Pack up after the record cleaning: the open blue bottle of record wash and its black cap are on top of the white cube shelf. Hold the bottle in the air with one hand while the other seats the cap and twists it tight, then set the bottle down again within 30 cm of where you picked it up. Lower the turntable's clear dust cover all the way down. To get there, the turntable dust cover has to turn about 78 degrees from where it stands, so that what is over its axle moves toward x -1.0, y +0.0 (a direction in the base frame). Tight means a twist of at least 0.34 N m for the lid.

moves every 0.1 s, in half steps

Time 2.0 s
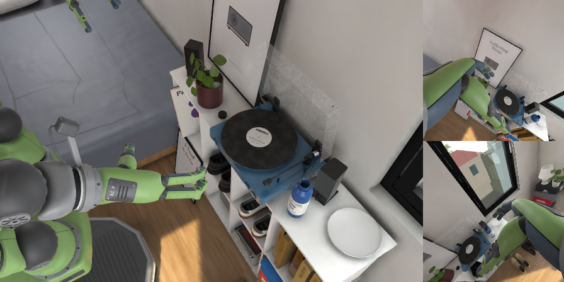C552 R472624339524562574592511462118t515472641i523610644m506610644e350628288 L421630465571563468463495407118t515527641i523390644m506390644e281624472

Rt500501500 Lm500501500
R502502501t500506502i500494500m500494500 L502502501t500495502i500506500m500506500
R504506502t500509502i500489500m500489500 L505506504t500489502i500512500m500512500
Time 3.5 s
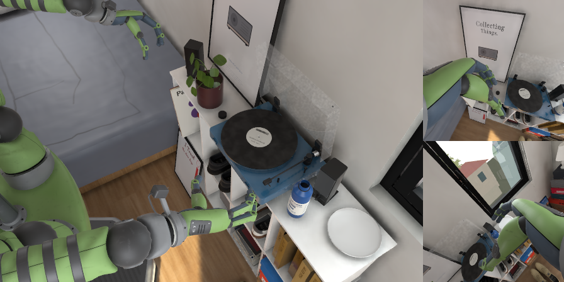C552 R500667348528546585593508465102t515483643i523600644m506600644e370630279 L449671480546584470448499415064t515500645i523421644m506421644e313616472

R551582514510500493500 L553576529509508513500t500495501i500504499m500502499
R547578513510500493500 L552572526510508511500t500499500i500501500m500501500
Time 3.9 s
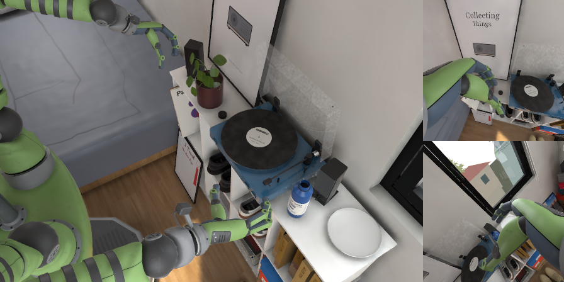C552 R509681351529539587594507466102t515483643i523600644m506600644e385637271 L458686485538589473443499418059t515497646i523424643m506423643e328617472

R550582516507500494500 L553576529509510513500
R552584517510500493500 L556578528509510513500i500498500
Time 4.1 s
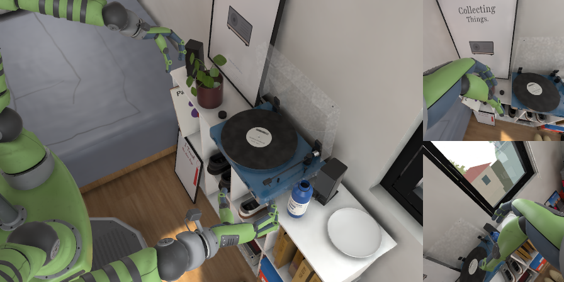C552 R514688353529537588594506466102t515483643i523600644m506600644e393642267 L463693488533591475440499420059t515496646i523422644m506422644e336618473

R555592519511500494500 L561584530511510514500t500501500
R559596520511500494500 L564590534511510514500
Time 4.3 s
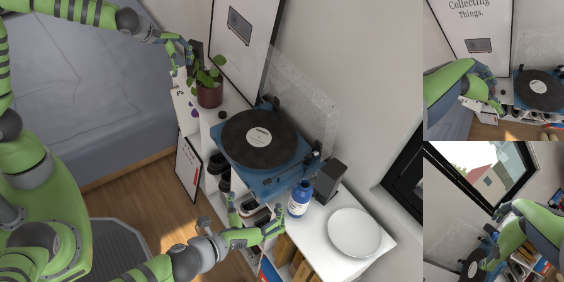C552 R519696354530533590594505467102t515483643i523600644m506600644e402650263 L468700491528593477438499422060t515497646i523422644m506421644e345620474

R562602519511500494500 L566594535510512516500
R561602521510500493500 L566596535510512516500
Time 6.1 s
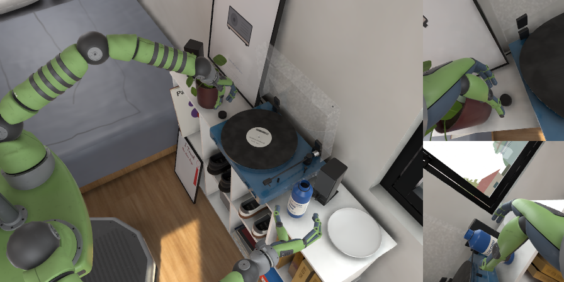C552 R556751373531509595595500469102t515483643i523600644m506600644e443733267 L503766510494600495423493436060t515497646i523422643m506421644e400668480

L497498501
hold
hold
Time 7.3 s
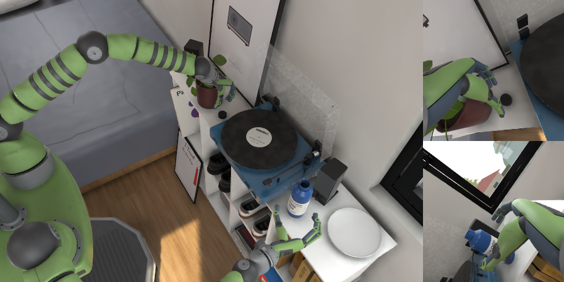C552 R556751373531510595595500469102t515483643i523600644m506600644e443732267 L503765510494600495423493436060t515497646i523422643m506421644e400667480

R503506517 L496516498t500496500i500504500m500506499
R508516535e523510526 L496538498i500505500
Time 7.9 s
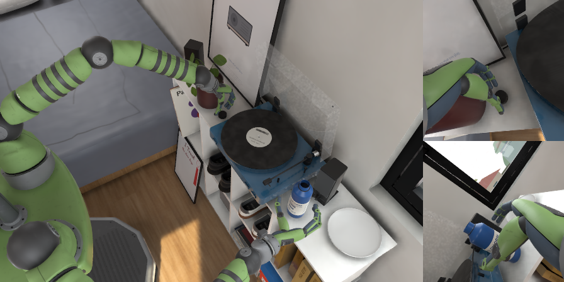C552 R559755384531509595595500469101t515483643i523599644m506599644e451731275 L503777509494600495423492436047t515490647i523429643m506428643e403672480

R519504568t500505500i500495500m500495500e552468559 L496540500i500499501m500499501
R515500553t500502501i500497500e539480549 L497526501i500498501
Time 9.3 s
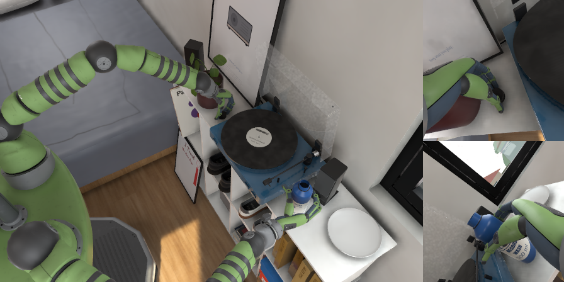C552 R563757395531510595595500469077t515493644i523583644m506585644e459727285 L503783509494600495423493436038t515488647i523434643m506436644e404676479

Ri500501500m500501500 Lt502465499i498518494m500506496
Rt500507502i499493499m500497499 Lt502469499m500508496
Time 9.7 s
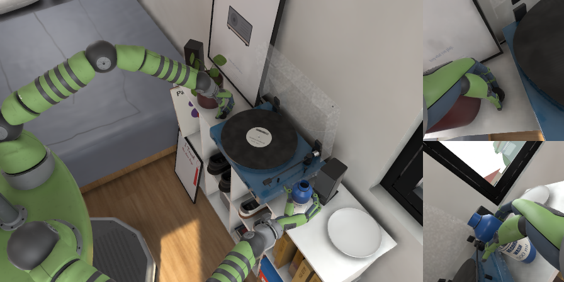C552 R563756395531510595595500469070t515497645i523581644m506583644e459727285 L503782509494600495423493436033t513482647i523434644m506434644e404676479

Rt501535504i498476495m500486497 Lt504462497i497524490
Ri498476494m500486496 Lt505462497
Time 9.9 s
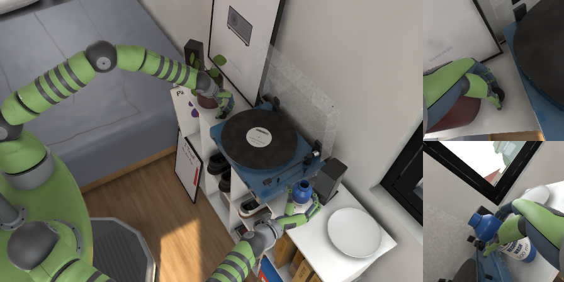C552 R563756396531510595595500469061t515505648i523580644m506582644e459727285 L503782509494600495423492436033t513482647i524434644m506434644e404676479

Rt501527501i498476494m500486496
hold
hold
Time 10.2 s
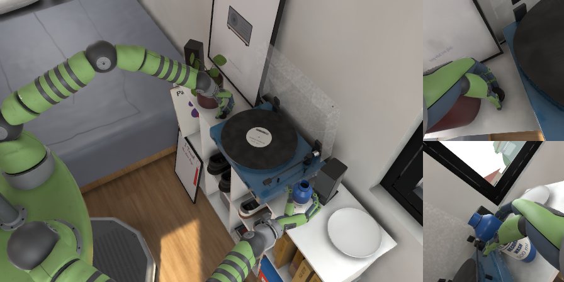C552 R563756395531510595595500469060t515506648i523580644m506582644e459727285 L503782509494600495423492436033t513482647i524434643m506434644e404676479

R497494501 L497496501
R496486500 L497486501
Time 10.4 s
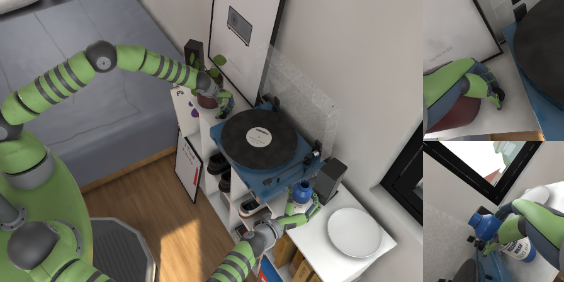C552 R563756395531510595595500469061t515506648i523580644m506582644e459727285 L503782509494600495423492436033t513482647i524435643m506434644e404676479

R487472494 L497464501t507462497m499514494
R475456486 L498438499
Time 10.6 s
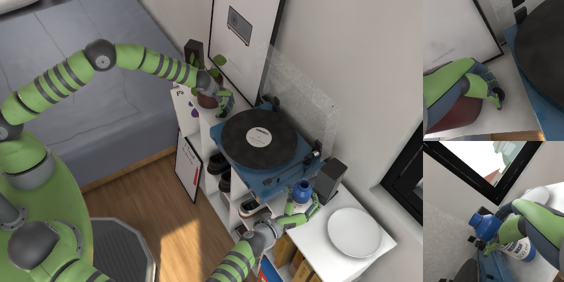C552 R562754395531510595595501469060t513506648i522580644m506582644e459725284 L503779509494600495423492436032t514482647i524434643m506435644e404674479

R448450470501500498500t503525501e476448456 L498412499
R420454454e459448437 L496394498
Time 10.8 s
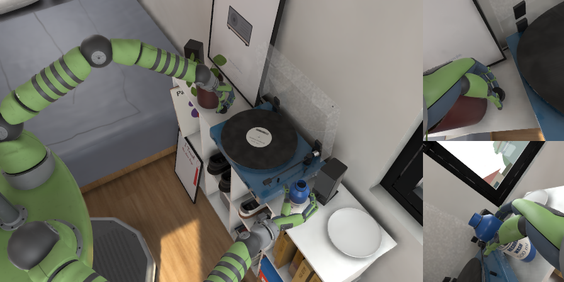C552 R558750392531509595595500469061t514505648i522580644m506582644e457721280 L503771509494600495423493436032t515482647i524434643m505435644e402670479

R388470433e431456411 L495384496500498500500
R364482418e410468399 L492380488500492500500
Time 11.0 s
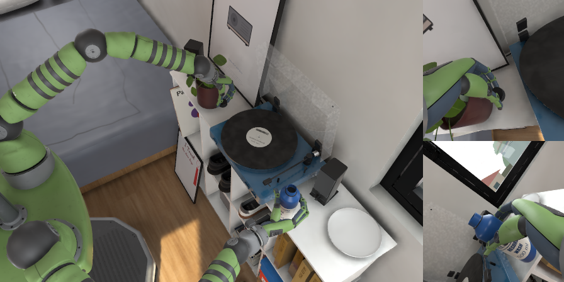C552 R547748385532509594595500468061t514505648i522580644m506582644e452716273 L503760509494600495424493436032t515482647i524434643m505435644e399665479

R347494412500498500500e392480395 L487382472500482500500
R341496414500496500500e379484398 L480388453500472500500
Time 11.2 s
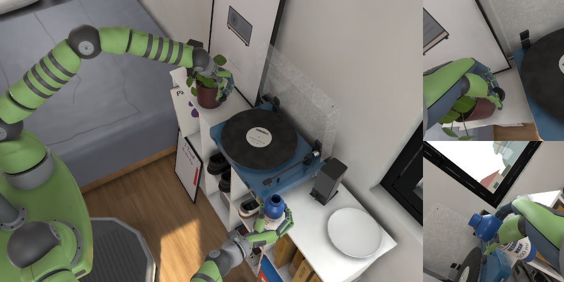C552 R534748377532509594595500468061t514505648i522580644m506582644e442713263 L502750506495600495428493431032t515482647i524434643m505435644e397660477

R345498431500490500500e376498410 L473406435500460500500
R355502451500484500500e382516426 L468430421500450500500
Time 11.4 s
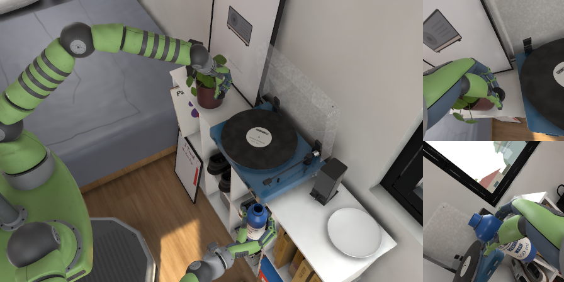C552 R520748371529510595596501471061t514505648i522580644m506582644e431712254 L499742500496600494438493422032t515482647i524434643m505435644e395654472

R378504483501478498500t503524501m500486497e407532449 L466454412500446500500
R401508510501474498500e432548466 L465470409501444503500
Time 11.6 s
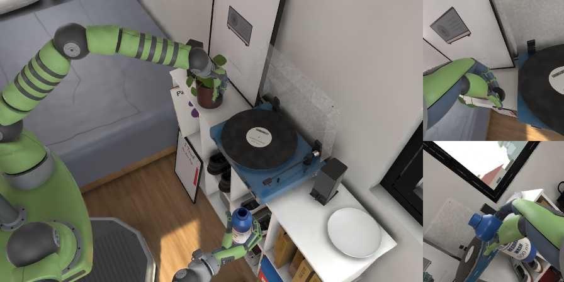C552 R509749369523509597597500477062t514504648i522580644m506582644e422713249 L497738491497600493452493413032t515482647i524434643m505435644e394649464

R424512536501470498500e465556486 L465482409501442503500
R439514551500466500500e493550501 L463488408501442503500
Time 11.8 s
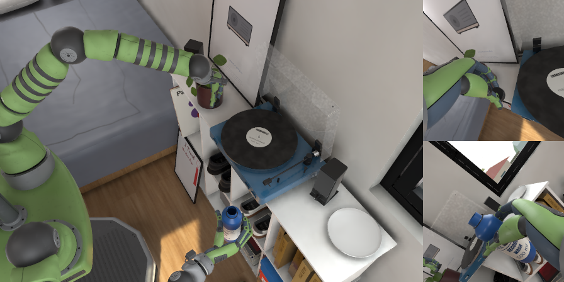C552 R502750373514509599599500486062t514504647i522580644m506581644e418718247 L494736483498600493469492405032t515482647i524434643m505435644e394647457

R448512560500466500500e512544512 L463486408502442501500
R452514562500466500500e517544515 L462488410500444500500i496525490m500512495
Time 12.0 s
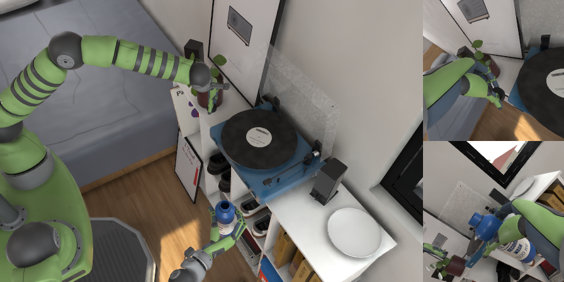C552 R497752378503509600600500497062t514504647i522580644m506581644e418722248 L491735475499600493486493401032t515482647i524434643m505435644e395646450

R460510554500472500500e513552515 L468488421500452500500
R467508544500476500500e507556514 L472490436499460502500
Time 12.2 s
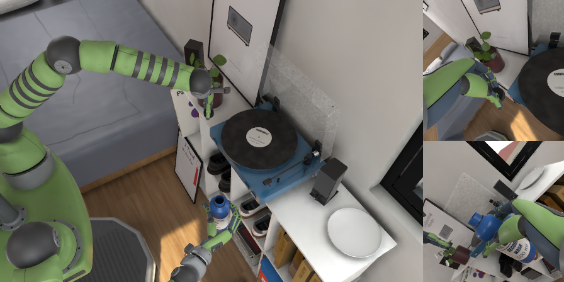C552 R493753383494509599600500506062t514504647i522580644m506581644e420726249 L488734467500600493501493400032t515482647i524434643m505435644e395646444

R472506538500480500500e503554512 L479492446499468502500
R472508538500482500500t504525502i499477495m499487497e521520516 L478490443499466502500
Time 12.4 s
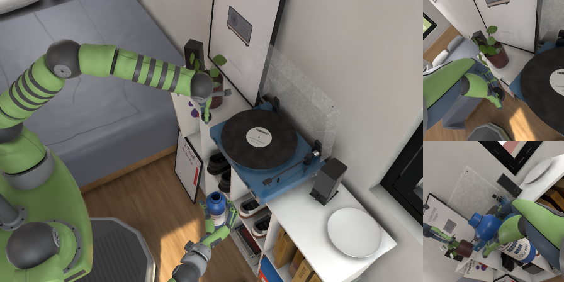C552 R490754386488508599599501512062t514504647i522580644m506581644e420731250 L486734463501600493511493401032t515482647i524434643m505435644e396647441

R468510547498478499500e560448523 L474488433500458500500
R459510556498472499500e591400537 L467488419500450500500
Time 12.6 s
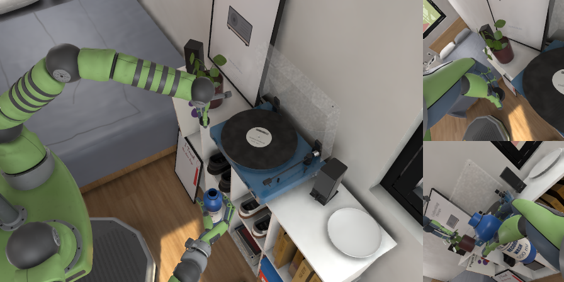C552 R487755390481509598598501519061t515505648i523580644m505581644e424730252 L484733456502600493525493403032t515482647i524434643m505435644e396647438

R451510563498468499500e598396550 L464488411500446500500
R450512565500466500500e592418558 L463486408499444502500
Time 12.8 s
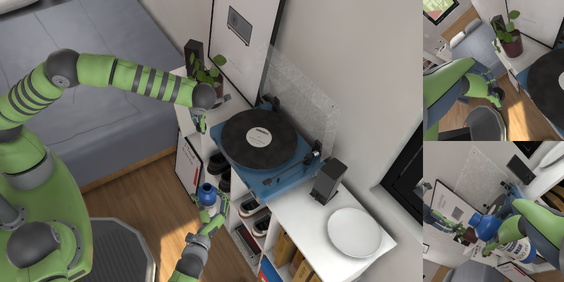C552 R482757396471509595596501529061t516505648i523580644m505581644e433720256 L481732448503600493541493409032t515482647i524434643m505435644e397648433

R451512563500466500500e584442563 L463484408499444502500
R453512564500466500500t502523501e581460564 L463486408499444502500
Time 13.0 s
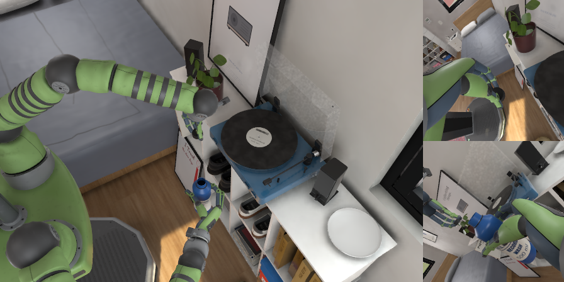C552 R477758401461508592592501539061t516505648i523580644m505581644e440714261 L478730439504600494557493418032t515482647i524434643m505435644e397649429

R453512564498468499500 L464486406499444502500
R454510562498470499500 L463490408499444502500
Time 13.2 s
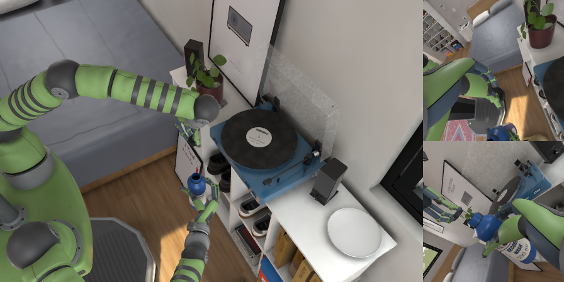C552 R473759407452509587588501548062t515504648i523580644m505581644e447712267 L475729431505600495571493429032t515482647i524434643m505435644e398651426

R458512558498472499500 L465498413500446500500
R464508550501476498500 L469506424500452500500
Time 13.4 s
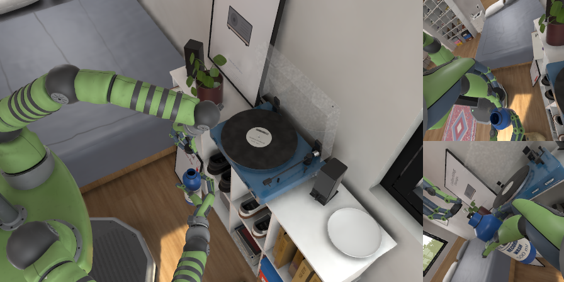C552 R469761412445509583583501556062t515503647i523580644m505581644e452710273 L473730423506600496581493442032t515482647i524434643m505435644e398652422

R473506536501482498500t501524501m500488497 L475514440500464500500
R480502524 L482520459499474502500
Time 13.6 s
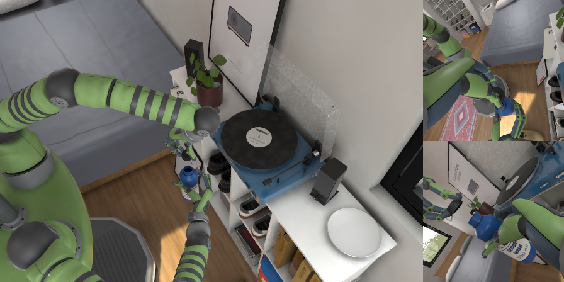C552 R466762415440508580580500560063t515503647i523580644m505581644e456709278 L471731418506600497587493452032t515482647i524434643m505435644e398653420

R490500513498494499500 L488522479
R495498506t502524502m500488498 L493518490
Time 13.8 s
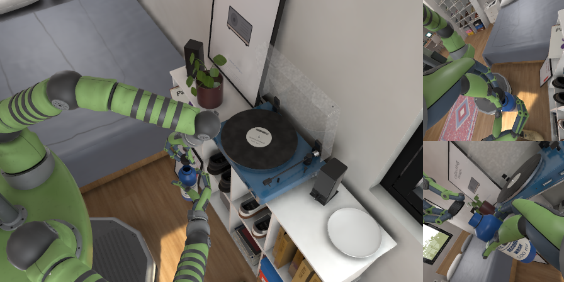C552 R466762416439509579579501561064t514502647i523580644m505581644e457709279 L470733416506600497589494455032t515482647i524434643m505435644e399654419

L496510498498498499500
hold
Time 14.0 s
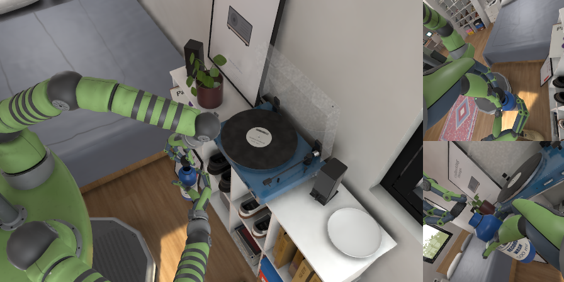C552 R466762416439509579579501561063t514502647i523580644m505581645e457708280 L470734416506600497589493456032t515482647i524434643m505435644e399654419

hold
hold
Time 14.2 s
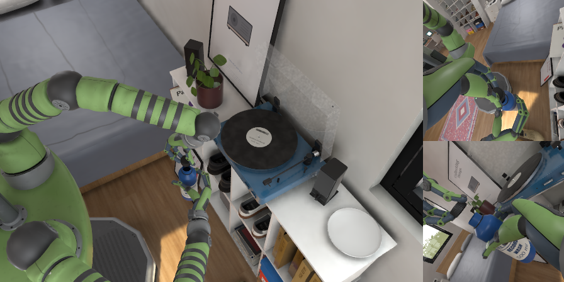C552 R466762416439509579579501561063t514502647i523580644m505581645e457708280 L470734416506600497589493456032t515482647i524434643m505435644e399654419

hold
hold
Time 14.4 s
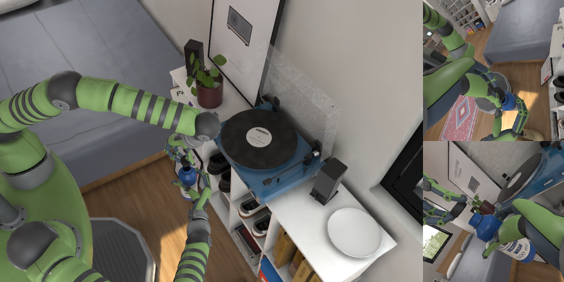C552 R466762416439509579579501561063t514502647i523580644m505581645e457708280 L470734416506600496589493456032t515482647i524434643m505435644e399654419

hold
L496502500499500497500
